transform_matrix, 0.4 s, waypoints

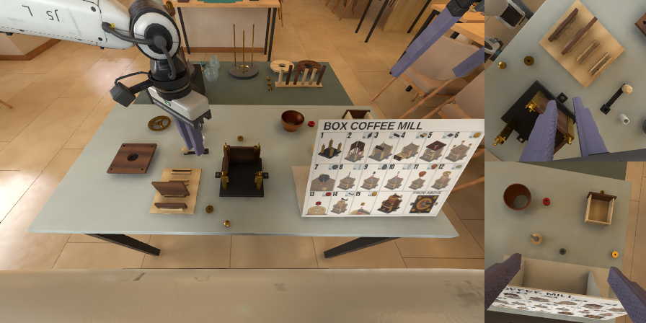R 520 -408 356, 27 0 -96, 0 -100 0, 128. L 441 126 190, 0 0 -100, 62 78 0, 24. Base. Head 0 54. Camera 143 0 539, 58 0 -81, 0 -100 0
right matrix: 0.963 0.000 0.268 0.520 0.000 -1.000 0.000 -0.408 0.268 0.000 -0.963 0.356; gripper: 0.128
left matrix: -0.784 0.621 0.004 0.441 0.621 0.784 -0.003 0.126 -0.005 0.000 -1.000 0.190; gripper: 0.024
base: 0.000 0.000 0.000
head: -0.002 0.949

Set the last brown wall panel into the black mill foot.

right matrix: 0.963 -0.001 0.268 0.520 -0.001 -1.000 -0.001 -0.408 0.268 0.000 -0.963 0.356
left matrix: -0.287 0.958 -0.001 0.406 0.958 0.287 -0.001 0.190 0.000 -0.001 -1.000 0.176
